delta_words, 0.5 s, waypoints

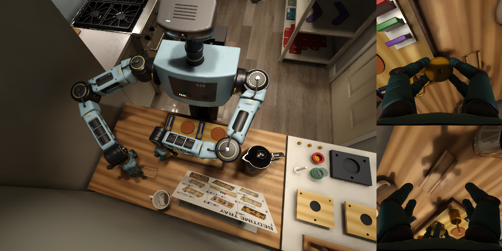R -362 894 171, 0 100 0, -42 0 91, 97, tips 19 -57 131, 19 56 131, -19 57 131, -19 -57 131. L -204 925 239, -5 100 -8, -59 -9 -80, 33, tips 19 25 130, 19 -25 131, -19 -26 131, -19 27 131. Base. Camera 1035, -8 92 39, 100 9 0

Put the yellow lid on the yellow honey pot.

R right 0t500500500i500500500m500500500r500501500 L left 21 up 28 away 78 cw 24 close 15t500486496i500523492m500524492r500476492 B500500500
